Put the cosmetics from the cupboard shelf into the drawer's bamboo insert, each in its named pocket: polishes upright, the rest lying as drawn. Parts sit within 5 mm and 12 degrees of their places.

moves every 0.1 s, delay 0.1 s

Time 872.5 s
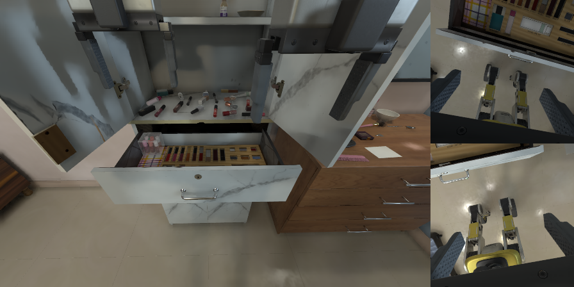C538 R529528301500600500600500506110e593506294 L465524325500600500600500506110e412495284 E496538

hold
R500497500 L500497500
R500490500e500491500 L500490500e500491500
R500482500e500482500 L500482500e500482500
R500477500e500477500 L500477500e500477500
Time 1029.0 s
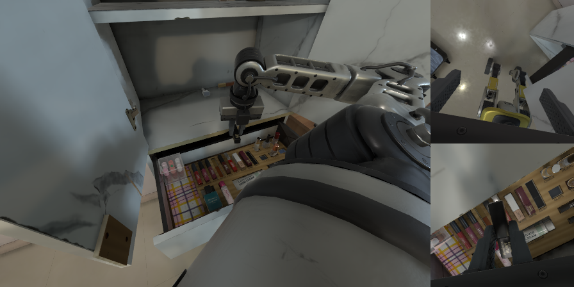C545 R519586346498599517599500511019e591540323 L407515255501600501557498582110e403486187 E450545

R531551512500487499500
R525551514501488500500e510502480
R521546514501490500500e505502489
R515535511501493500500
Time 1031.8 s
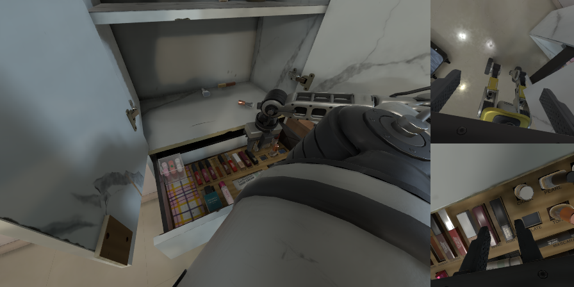C545 R538608354496599514598502518034e600542308 L407516255501600501557498582110e403486187 E450545

R500453510494543499500e488500521
R498459517495544497500e485495528
R495467523496543496500e479489534
R492476529496543494500e473486538
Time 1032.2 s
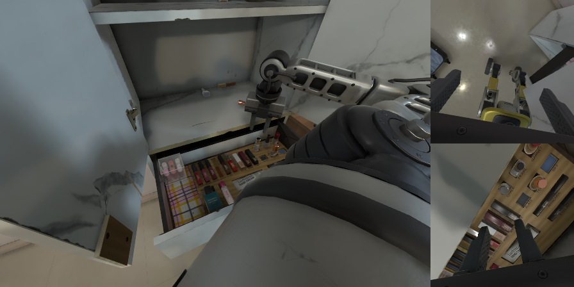C545 R538589357502600507593500464034e596541315 L407516255501600501557498582110e403486187 E450545

R490482533497544494500
R490488537498544493500
R489493539499543492500
R489497541501542492500
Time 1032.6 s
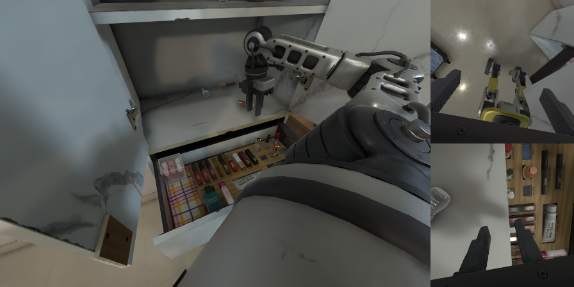C545 R534579372513599495545490411034e584534331 L407516255501600501557498582110e403486187 E450545

R490500541503542492500
R492504539506539492500
R493506535508534492500
R495506526507525493500
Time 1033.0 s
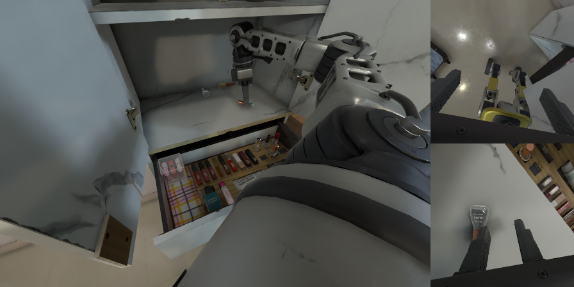C545 R530579389520597487484490402034e567529342 L407516255501600501557498582110e403486187 E450545

R497505517505515496500e483496507
R499503509503507498500e492497503
Re498496500
hold
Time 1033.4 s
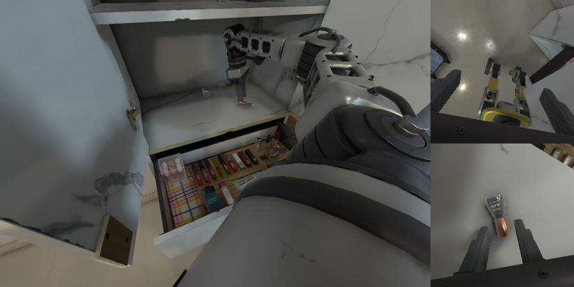C545 R528581397523597488458499409034e559528346 L407516255501600501557498582110e403486187 E450545

hold
hold
R501507500
R501513500
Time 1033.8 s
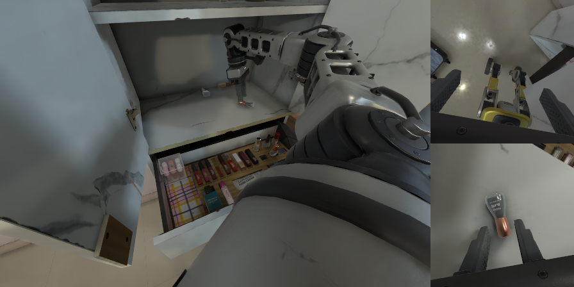C545 R528580397523597489458500409034e559527346 L407515255501600501557498582110e403486187 E450545

R501514500
R500511500
R500506500
hold
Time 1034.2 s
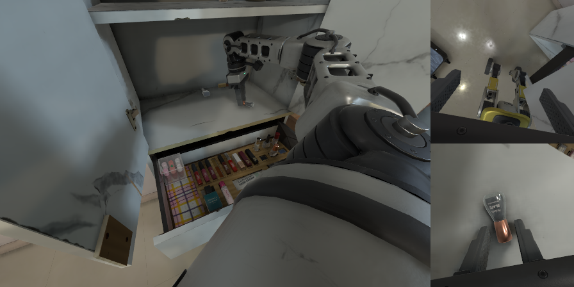C545 R528586397523597489458500409034e559528346 L407515255501600501557498582110e403486187 E450545

hold
R500500500501500500479
hold
R500500500
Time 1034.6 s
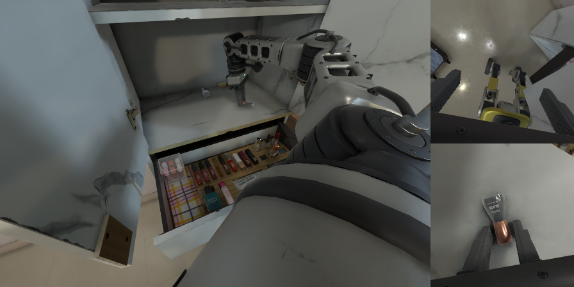C545 R528586397524597489458500409029e559528346 L407515255501600501557498582110e403486187 E450545

hold
hold
R500500500500500500494
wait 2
R500493500
R500486500500499500500
R500487499499492502500
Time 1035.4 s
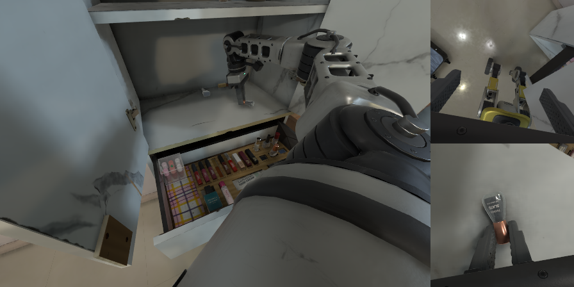C545 R528584397523597490459500409018e560528345 L407515255501600501557498582110e403486187 E450545

R501492498498483504500
R501496497498472506500
R501498496498463508500
R501499495499459508500
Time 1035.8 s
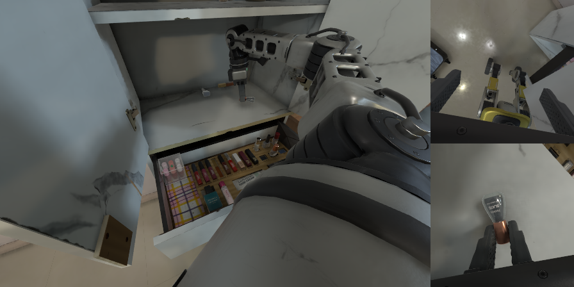C545 R529581396519598494489496401018e563528344 L407515255501600501557498582110e403486187 E450545

R502500495499458507500
R501500495500458506500
R501501494501458505500
R502501494503458504500
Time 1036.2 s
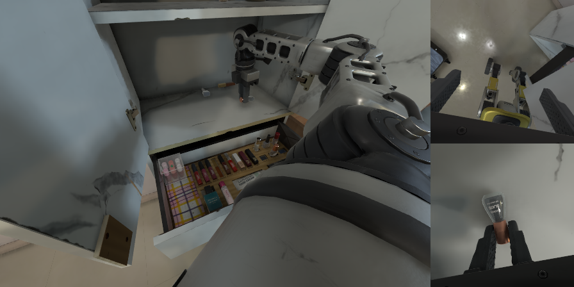C545 R529581394510599503550498413018e572530340 L407515255501600501557498582110e403486187 E450545

R502502495504457503500
R502502495504457501500
R501502495505457500500
R501503494506458500500
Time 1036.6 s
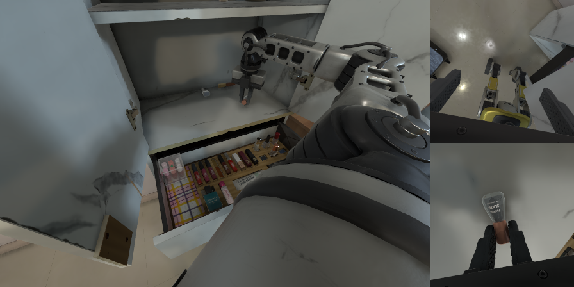C545 R530582392502599511588503453018e579533334 L407515255501600501557498582110e403486187 E450545

R502503494507459499500
R502502495507462498500e513507486
R501502496507466498500e511508488
R500502498506475498500
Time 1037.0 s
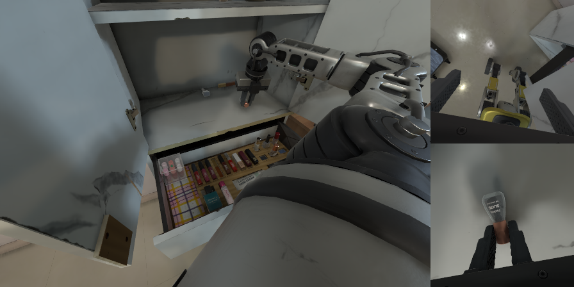C545 R530583389493598521598503519018e586535329 L407515255501600501557498582110e403486187 E450545

R500502498504484499500
R500501499502492499500
hold
hold
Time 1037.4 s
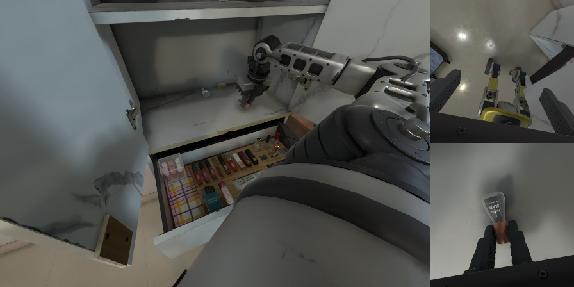C545 R531584389490597524592500539018e588536326 L407516255501600501557498582110e403486187 E450545

hold
R500503500
R500505500
R501506500
R500504500500500500516
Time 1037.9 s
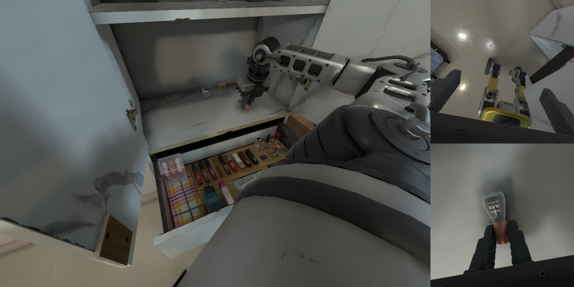C545 R531585389490597524592500539018e588536326 L407516255501600501557498582110e403486187 E450545

R500502500
hold
hold
hold
